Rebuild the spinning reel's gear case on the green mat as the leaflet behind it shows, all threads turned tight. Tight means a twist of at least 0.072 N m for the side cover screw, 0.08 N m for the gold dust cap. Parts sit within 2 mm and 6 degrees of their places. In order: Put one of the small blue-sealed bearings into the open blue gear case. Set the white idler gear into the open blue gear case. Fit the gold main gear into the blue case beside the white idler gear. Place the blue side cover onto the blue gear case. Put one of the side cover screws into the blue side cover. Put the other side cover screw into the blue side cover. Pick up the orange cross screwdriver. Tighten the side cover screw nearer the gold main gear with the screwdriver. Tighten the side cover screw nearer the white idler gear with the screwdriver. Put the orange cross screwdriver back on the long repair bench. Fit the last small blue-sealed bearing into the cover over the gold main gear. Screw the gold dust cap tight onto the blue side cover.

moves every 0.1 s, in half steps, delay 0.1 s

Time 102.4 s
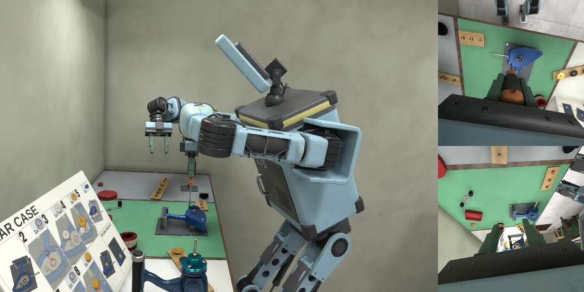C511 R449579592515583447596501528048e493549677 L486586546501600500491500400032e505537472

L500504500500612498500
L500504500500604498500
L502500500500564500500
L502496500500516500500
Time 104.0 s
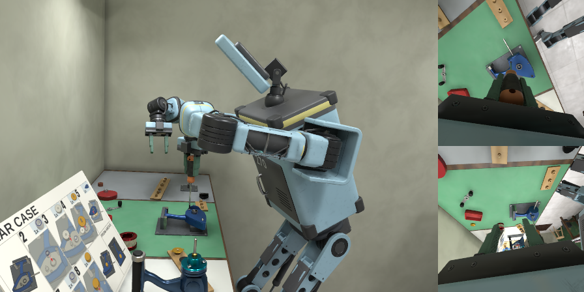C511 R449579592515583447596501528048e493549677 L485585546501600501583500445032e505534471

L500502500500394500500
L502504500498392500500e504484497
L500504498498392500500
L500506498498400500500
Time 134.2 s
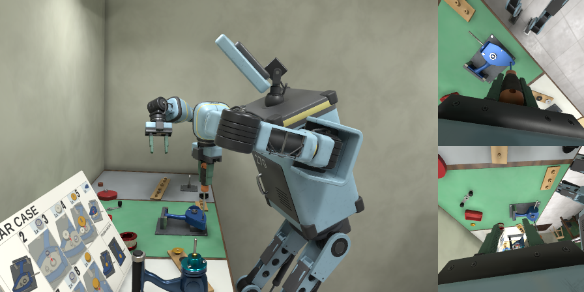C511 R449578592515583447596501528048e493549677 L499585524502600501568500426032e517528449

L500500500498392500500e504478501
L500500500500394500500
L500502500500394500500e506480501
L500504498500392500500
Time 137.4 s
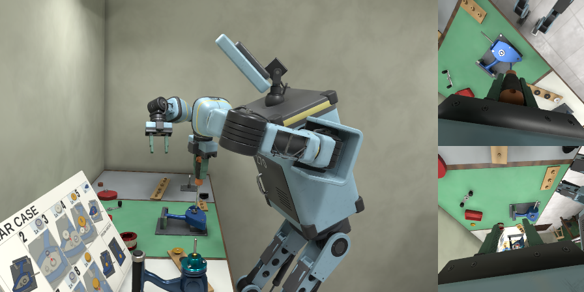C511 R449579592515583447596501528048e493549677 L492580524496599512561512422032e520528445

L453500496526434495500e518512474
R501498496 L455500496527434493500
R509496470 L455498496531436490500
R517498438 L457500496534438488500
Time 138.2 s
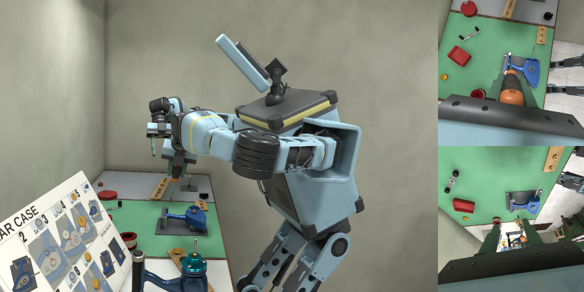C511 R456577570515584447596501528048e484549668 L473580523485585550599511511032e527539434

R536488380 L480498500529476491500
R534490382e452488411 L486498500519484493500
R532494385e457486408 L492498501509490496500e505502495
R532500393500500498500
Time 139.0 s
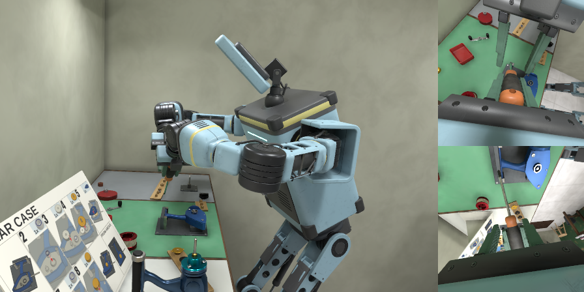C511 R468580527516584447596500528048e467549633 L469579523480575563595501530032e531545431

R504522487
R503518491
R501510494
R500504498500500500460
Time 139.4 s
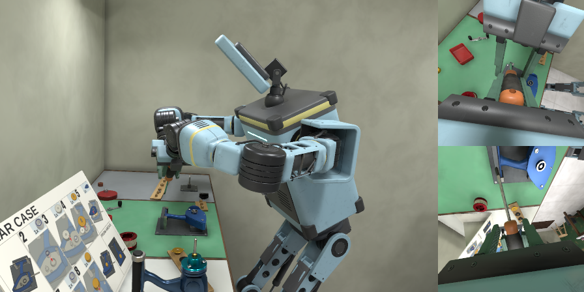C511 R469585524515583447596500528048e467552630 L469579523480575563595501530032e531545431

R500500500500500500460
R500500502500500500460
R500498500500500500469
hold
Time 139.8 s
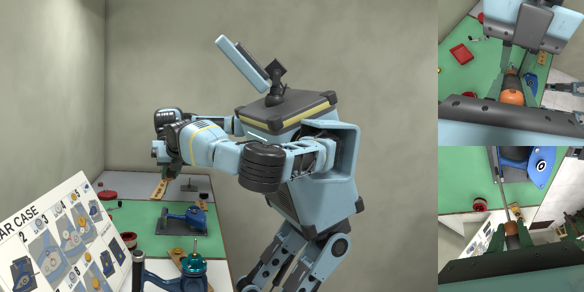C511 R469585524515583447596500528026e467552630 L469579523480575563595501530032e531545431

R500500500
hold
hold
L500500500500500500520
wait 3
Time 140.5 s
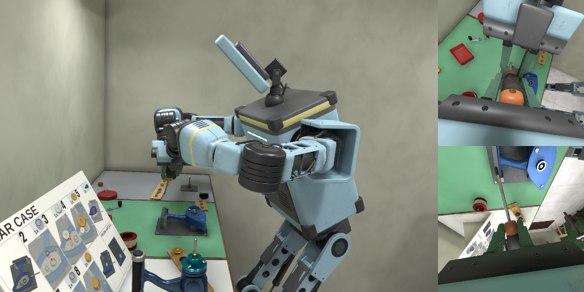C511 R469585524515583447596500528026e467552630 L469579523480575563595501530039e531545431

hold
hold
L503490491
L508470476
R500498500 L514450455
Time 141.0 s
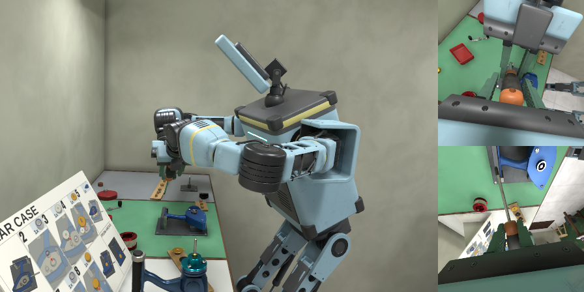C511 R469585524515583447596500528026e467552630 L469578522480575563595501530052e531545430

L521434435496498499500
L525448422480492500500
L528482416457482499500
L529518414443474498497e529440491
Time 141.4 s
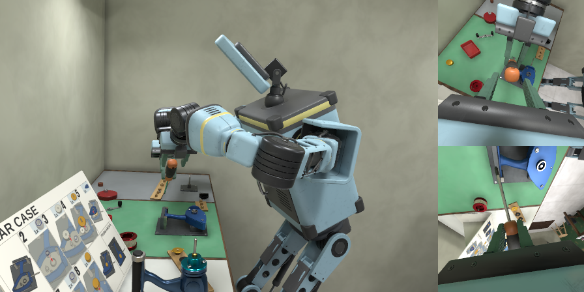C511 R469585524515583447596500528026e467552630 L473566509478579557595503532052e539539425

L531540411441468498500
R496504503501492506500 L536552406449464497500
R490512510507478517500 L543558401465462496500
R482518515511464528500 L544560403479464496500
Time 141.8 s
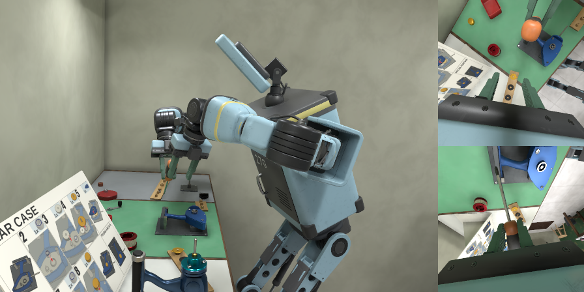C511 R469585525515584448595502531026e467552630 L480574489471595515585518549049e546530422

R475524521515452538500 L543564409487466496500
R472528525518442544500 L539566422489472498500
R470528528518438544500 L532562439492478499500e546522482
R468524528515434540500 L523552455494482499500
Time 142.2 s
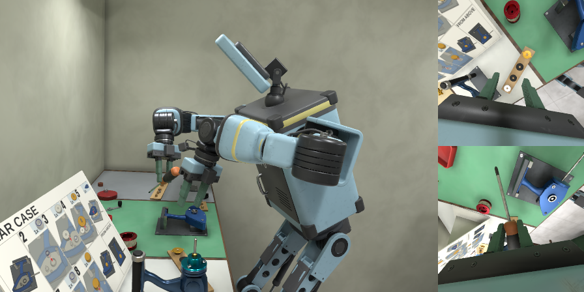C511 R464589528509591459580518558026e466549627 L488586471472596497572523566049e558536416

R468522526512432534500 L515536469496488501500
R468520526510430531500e501492506 L509522480498492500500
R468520526509428529500e502492510 L505510491
R468518526509426527500
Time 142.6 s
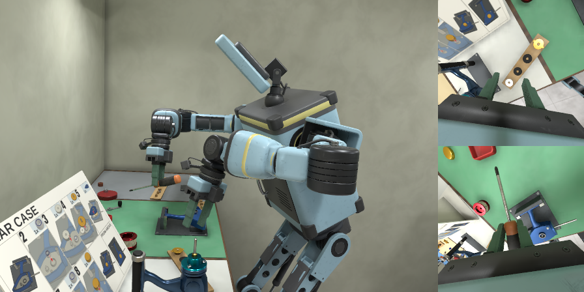C511 R457595534500596471534527590026e466548627 L493596462473596490564526573049e564539414

R470518526508424525500
R470520526508426525500
R470524524506426523500
R470530524506424521500
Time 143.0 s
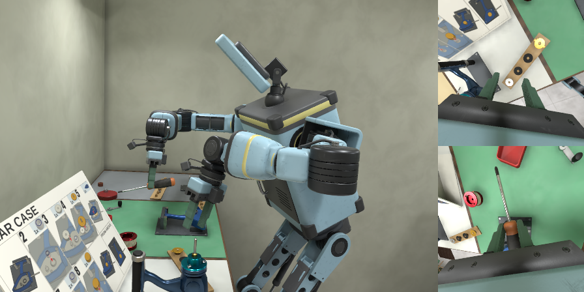C511 R450600540495597477468520593026e467548629 L493597461473596490563526573049e564539414

R470538524508424521500
R470546524507424519500
R472554523505424515500e502514510
R474566523504432513500
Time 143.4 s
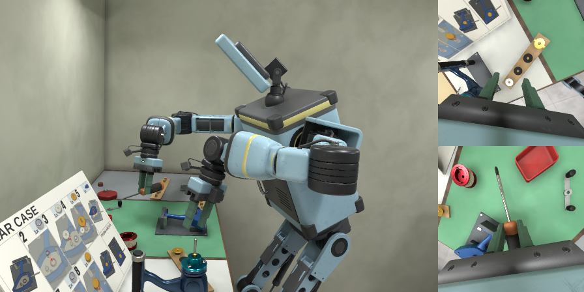C511 R443608546493598479420507559026e467552632 L493597461473596490563526573049e564539414

R479576518504448509500
R488574510501466506500
R496558503501486504500
R500540502
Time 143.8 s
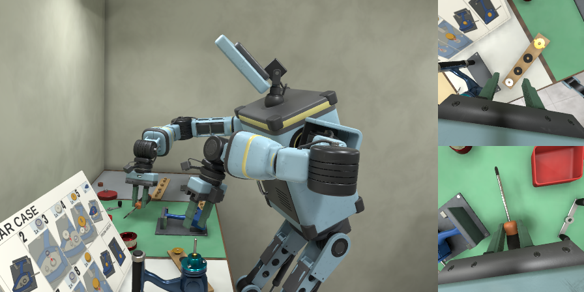C511 R438622549495598479403501525026e468558633 L493597461473596490563526573049e564539414

R500526500
R500516500
R500510500
R500508500
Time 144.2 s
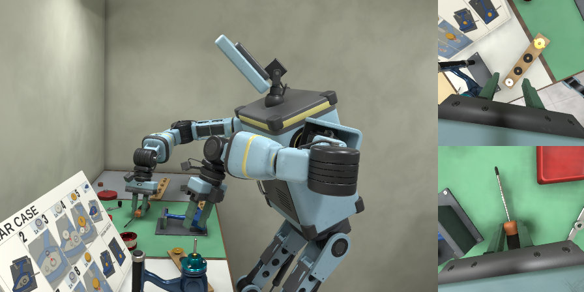C511 R438630549495598479402499522026e468561632 L493597461473596490563526573049e564539414

R500506500
hold
hold
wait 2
R500502500500500500516
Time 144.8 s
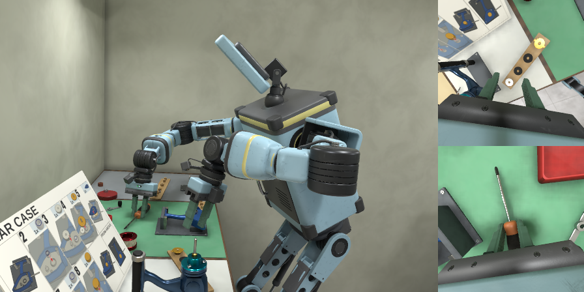C511 R438632549495598479402499522026e468562632 L493597461473596490563526573049e564539414

hold
hold
hold
R502484500
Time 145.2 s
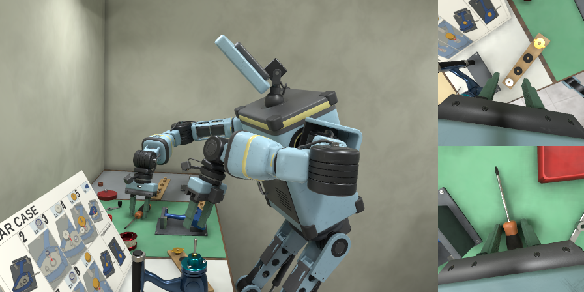C511 R438632549495598479402499522042e468562631 L493597461473596490563526573049e564539414

R500458502
R499434518501500508491
R501420549505502519500
R504420579509504527485
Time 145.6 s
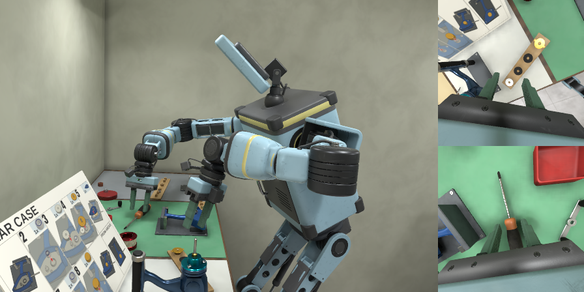C511 R438624551492598480403497522040e468558634 L493597461473596490563526573049e564539414

R505432599511504528500 L500500502
R505452611512504522497e538462591
R509470620513504514500e547472591
R511488622511504504500e555486590
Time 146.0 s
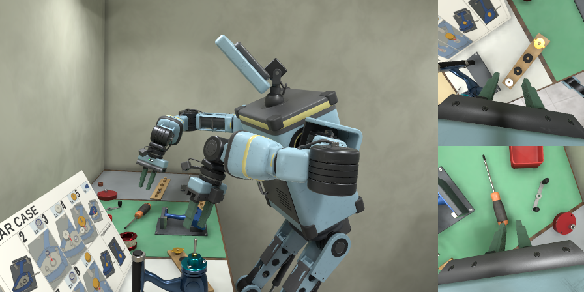C511 R439609572472595487406476524022e474548653 L493597461473596490563526573049e564539414

R516504623509504496500e559494583
R517512621510502486500
R521528618510500474500
R520536604506502466500
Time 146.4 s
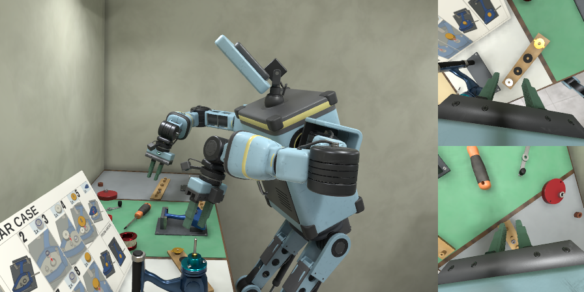C511 R442608599474597495406476524022e488546672 L493597461473596490563526573049e564539414

R517542586506502464500
R512542559503500473500
R507542527501500486500
R501530508
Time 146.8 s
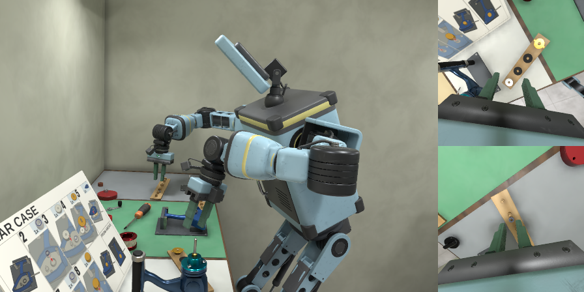C511 R446616617496600499403496524022e494548679 L493597461473596490563526573049e564539414

R500514500
hold
hold
hold
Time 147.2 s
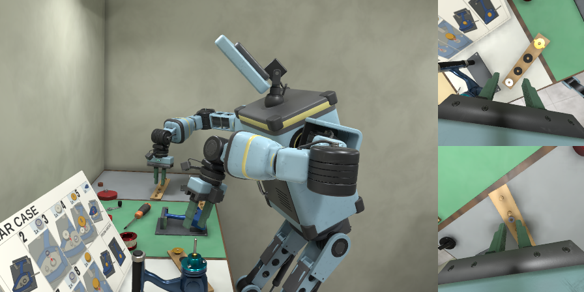C511 R446621619500600499403500524022e494550678 L493597461473596490563526573049e564539414

hold
R500516500
R500532502
R498534502
R498528502
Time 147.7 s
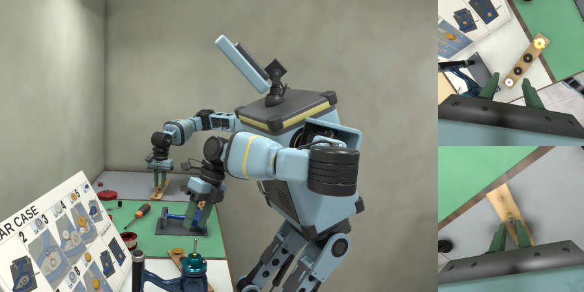C511 R446626619500600499403500524022e494551678 L493597461473596490563526573049e564539414

R500522500
R500516500
hold
R500502500
